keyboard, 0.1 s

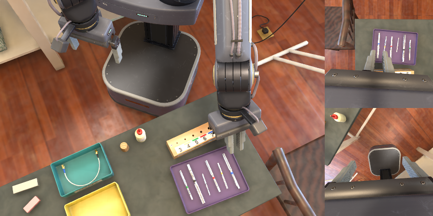R -173 649 414, 0 100 0, -94 0 34, 110. L 175 735 188, 17 88 -44, -94 1 -34, 15. Camera 877, -1 93 37, 100 1 0

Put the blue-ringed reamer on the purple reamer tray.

esc
